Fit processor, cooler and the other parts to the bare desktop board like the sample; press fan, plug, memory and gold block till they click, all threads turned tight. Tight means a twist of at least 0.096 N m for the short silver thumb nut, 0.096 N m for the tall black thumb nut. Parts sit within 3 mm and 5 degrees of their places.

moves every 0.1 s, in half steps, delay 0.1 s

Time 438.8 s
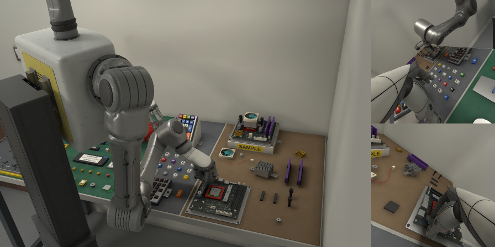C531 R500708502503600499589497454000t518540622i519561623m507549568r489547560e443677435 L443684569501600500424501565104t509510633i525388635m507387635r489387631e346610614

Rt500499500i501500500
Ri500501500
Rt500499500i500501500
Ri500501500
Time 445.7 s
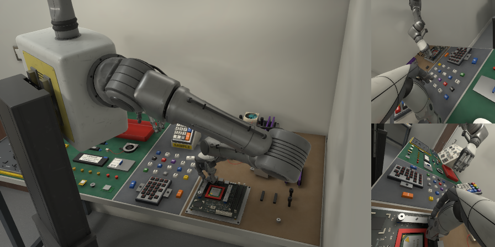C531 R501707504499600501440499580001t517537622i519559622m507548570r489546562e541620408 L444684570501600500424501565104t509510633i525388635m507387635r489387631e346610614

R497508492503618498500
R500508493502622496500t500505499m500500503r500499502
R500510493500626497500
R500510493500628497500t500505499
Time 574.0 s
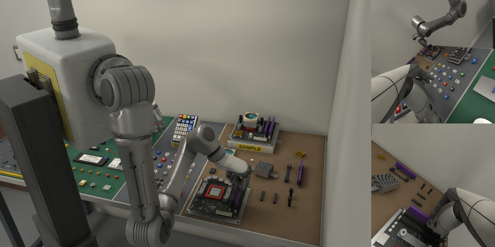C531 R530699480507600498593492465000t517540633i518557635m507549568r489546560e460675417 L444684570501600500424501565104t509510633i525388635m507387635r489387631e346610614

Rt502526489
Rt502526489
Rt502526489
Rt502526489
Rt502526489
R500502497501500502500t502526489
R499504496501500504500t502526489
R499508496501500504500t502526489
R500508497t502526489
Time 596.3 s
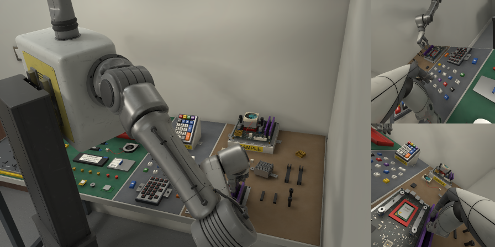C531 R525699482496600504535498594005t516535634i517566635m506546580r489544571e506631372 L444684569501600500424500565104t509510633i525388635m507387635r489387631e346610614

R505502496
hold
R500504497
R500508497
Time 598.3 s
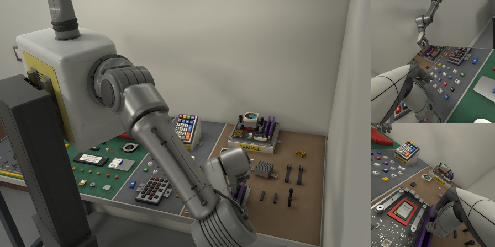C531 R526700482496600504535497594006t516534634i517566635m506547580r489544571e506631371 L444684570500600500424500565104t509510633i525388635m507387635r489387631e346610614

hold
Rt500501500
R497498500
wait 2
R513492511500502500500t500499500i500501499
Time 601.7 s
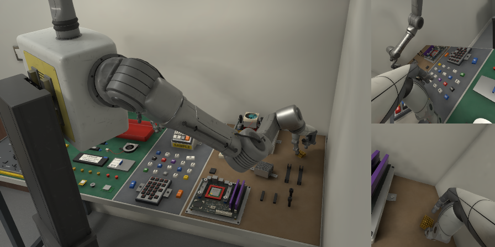C531 R601709545503600502582497557024t514523634i517579636m506547580r489544571e529644457 L444684570501600500424500565104t509510633i525388635m507387635r489387631e346609614

hold
hold
hold
R499498496
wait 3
R498504497
R496512498
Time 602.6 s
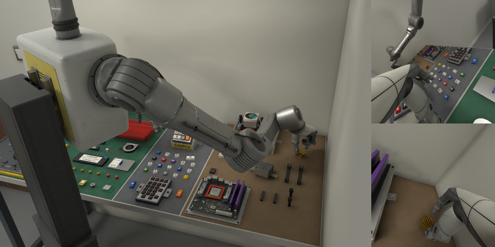C531 R601709545503600502582497557024t514523634i517579636m506547580r489544571e529645457 L444684570501600500424500565104t509510633i525388635m507387635r489387631e346610614

R496516498
R499516498
R499512498500500500500
R499508498t500503500i499498500
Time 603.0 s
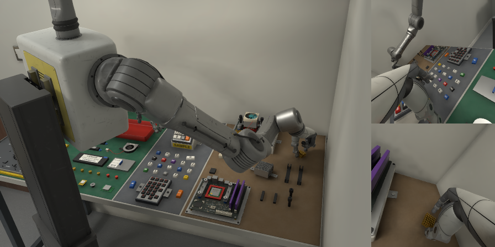C531 R601712545503600502582497557024t514523634i517579636m506547580r489544571e528645458 L444684570501600500424500565104t509510633i525388635m507387635r489387631e346610614

Rt501506500i499495500
Ri500494500
Rt501505500i500494500
Rt501504500i500494500
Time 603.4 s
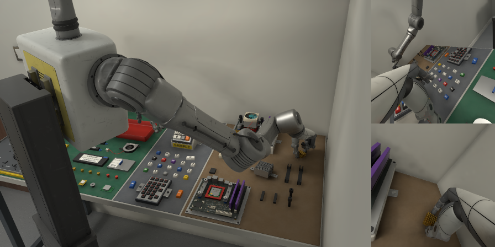C531 R601713545503600502582497557018t515527634i516576636m506546580r489544571e528645459 L444684570501600500424500565104t509510633i525388635m507387635r489387631e346610614

Rt501504500i500494500
Rt500503499i500496499
Rt500509498i501490497m500501498r500500499
Rt501515496i502484495m501500496r500500497
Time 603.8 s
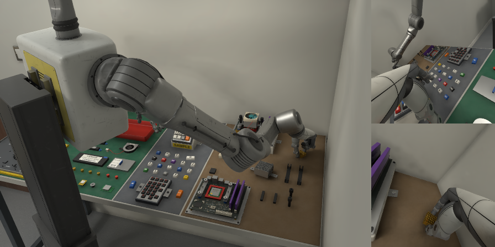C531 R601713545503600502582497557014t515529634i516571636m506547579r489544571e528645459 L444684570501600500424500565104t509510633i525388635m507387635r489387631e346610614

Rt501518495i502483495
R498496497t502519495m500500497r500500497
R490482493500498500500t502519495m500500497r500500497e508496484
R479466485500492500500t502518495i503483495m500500497r500500497
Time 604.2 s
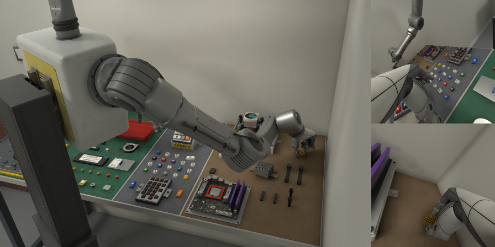C531 R601713545503600502582497557013t515530634i516570635m507547575r489544567e528645459 L444684570501600500424501565104t509510633i525388635m507387635r489387631e346610614

R457444472500482500500t501518495m500500497r500500497
R434430457500472500500t501518495m500500497r500501497
R409436440501462502500t501518495m500500497r500501497
R392454430500454503500t501518495m500500497e509480373
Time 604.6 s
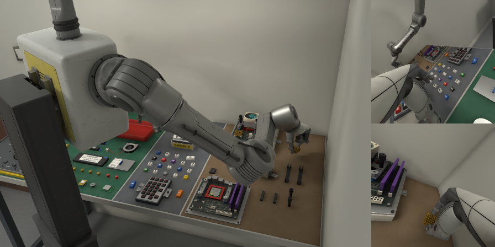C531 R591701539504600502573496568013t515530634i517570635m507547571r489544563e530645444 L444684570501600500424501565104t509510633i525388635m507387635r489387631e346610614

R382476423500444503500t501518495m500501498r500501498e507468371
R379492422500434503500t501518495m500501498e511454379
R376500422500426503500t501518495m500501499r500501499e515438388
R376500422500424503500t501518495m500501499r500501499
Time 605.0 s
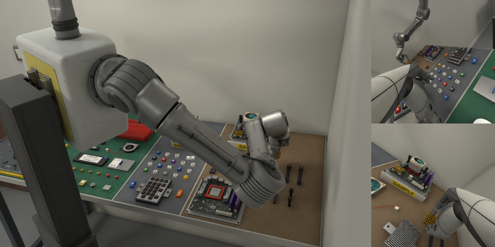C531 R565697522503600503534496594013t515530634i517570635m507548568r489546561e532637412 L444684569501600500424501565104t509510633i525388635m507387635r489387631e346610614

R376498422498422504500t501518495
R375500420499422506500t501518495
R376498422501422504500t501518495
R376498422500424503500t501518495
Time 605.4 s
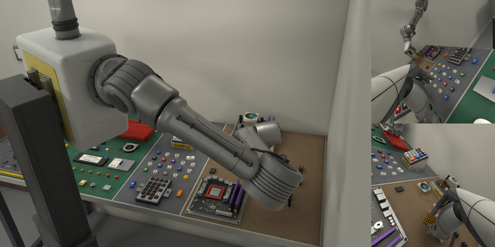C531 R540697506501600503481497598014t515530634i517570635m507549568r489546560e536620397 L444684569500600500424500565104t509510633i525388635m507387635r489387631e346610614

R376498422500424503500t501518495
R376498422498422504500t501518495
R375498423498422504500t501518495
R376498425498424504500t501518495
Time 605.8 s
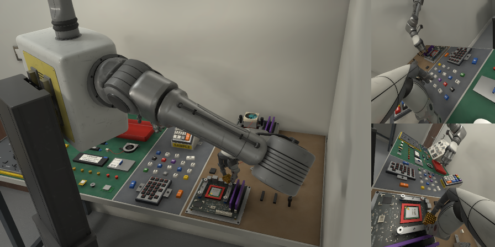C531 R518697492500600503439498579014t515530634i517570635m507549568r489546560e539610394 L444684569500600500424500565104t509510633i525388635m507387635r489387631e346610614

R381504425498426504500t501518495
R392512433500432503500t501518495
R424528454498452501500t501518495
R460542475498474501500t501518495
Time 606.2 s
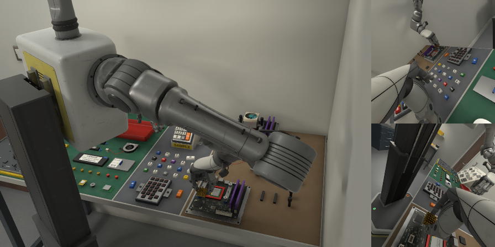C531 R495699478498600502409497541014t515530634i517570635m507549568r489546560e539608395 L444684570500600500424500565104t509510633i525388635m507387635r489387631e346610614

R486536491t501518495
R496522498t501518495
Rt501518495
R497504500t501518495
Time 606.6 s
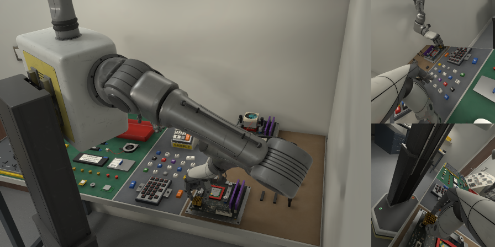C531 R493706476497600501406497535014t515530634i517570635m507549568r489546560e539613397 L444684570500600500424500565104t509510633i525388635m507387635r489387631e346610614

Rt501518495
R499502498t501518495
R499500498t501518495
Rt501518495
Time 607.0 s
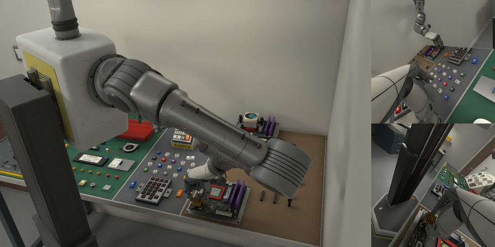C531 R493706476497600501406497535014t515530634i517570635m507549568r489546560e539614397 L444684570500600500424500565104t509510633i525388635m507387635r489387631e346610614

Rt501518495
Rt501518495
Rt501518495
Rt501518495
Rt501518495
Rt501518495
R498500501t501518495
Rt501518495
Rt501518495
Rt501518495
Rt501518495
Rt501518495
Rt501518495
R499502498502502499500t501518495
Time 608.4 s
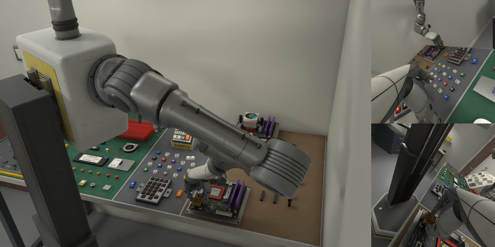C531 R493706477497600501406497535014t515530634i517570635m507549568r489546560e539614397 L444684570500600500424500565104t509510633i525388635m507387635r489387631e346610614

R500506500t501518495
R500508500t501518495
R499506498t501518495
R499504498t501518495
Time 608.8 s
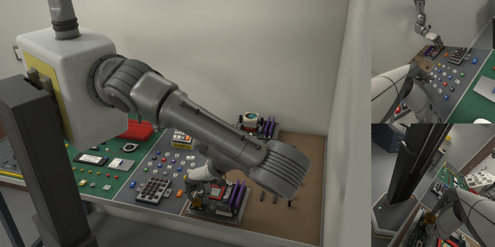C531 R493708477497600502407497536014t515530634i517570635m507549568r489546560e538615397 L444684570500600500424500565104t509510633i525388635m507387635r489387631e346610614

Rt501518495
Rt501518495
R499500498499500498500t501518495
Rt501518495
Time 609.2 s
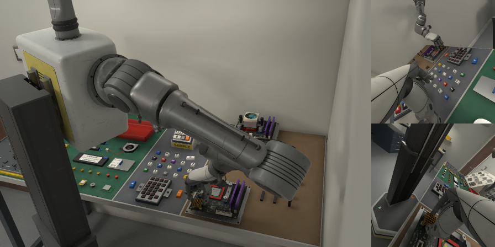C531 R493708477498600502407497536014t515530634i517570635m507549568r489546560e538615397 L444684570500600500424500565104t509510633i525388635m507387635r489387631e346610614

Rt501518495
Rt501518495
Rt501518495
Rt501509498i501491498
Rt500499500i500499500
Ri500501500
hold
Rt500500499i500501500
Rt500499500i500501500
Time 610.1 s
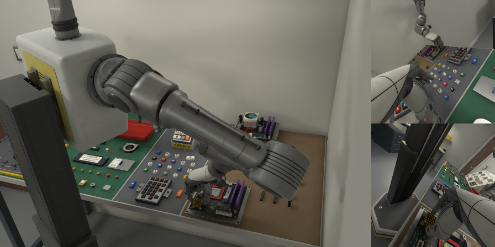C531 R493708477498600501407498536017t515528634i517572636m507549568r489546560e538615397 L444684570500600500424500565104t509510633i525388635m507387635r489387631e346610614

Rt499495500i500505500m500500501r500500501
Rt499495500i500506499m500499506r500498505
Rt500497500i500504500r500497507
Rm500500506r500497507
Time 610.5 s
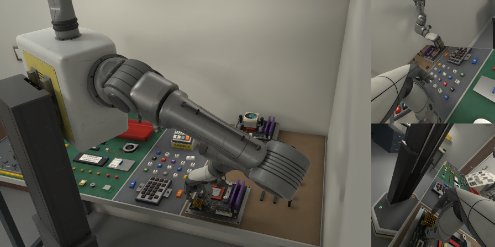C531 R493708477498600501407498536023t514523634i517577635m507548571r489545563e538615397 L444684570500600500424500565104t509510633i525388635m507387635r489387631e346610614

R497490500m500500506r500499506
R498476501m499499506
R498472501
Rm500500502r500500501
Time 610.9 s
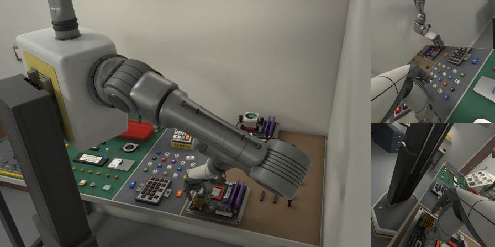C531 R493705477498600501407498536023t514523634i517578636m507547579r489543570e538614397 L444684570500600500424500565104t509510633i525388635m507387635r489387631e346610614

hold
R499498498
R499498498
Rt501503500i500496500
Rt501507500i500492500
Rt502510500i500489500
